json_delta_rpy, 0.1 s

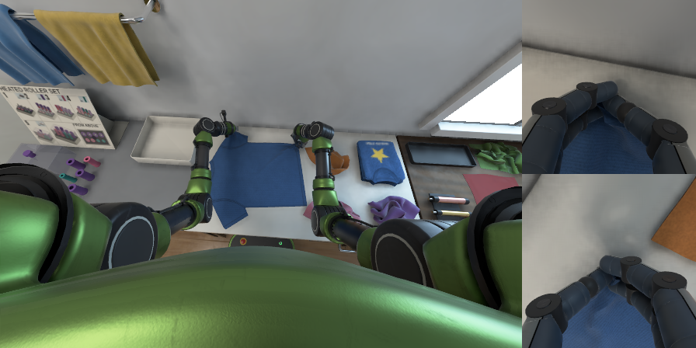R 630 -165 820, 20 0 -98, -65 -75 -13, 0, tips 0 -5 145, 12 1 145, -12 5 148. L 699 196 826, 61 0 -79, 6 -100 5, 0, tips 0 2 146, 12 -1 145, -12 -9 148. Base. Head 3 66. Camera 94 3 1600, 40 2 -91, 5 -100 0

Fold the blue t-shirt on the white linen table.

{"right": {"position": {"x": 1.5, "y": -1.2, "z": -0.9}}, "left": {"position": {"x": 4.6, "y": -0.2, "z": -1.8}, "rotation": {"roll": 0.1, "pitch": -0.7, "yaw": 0.0}}}
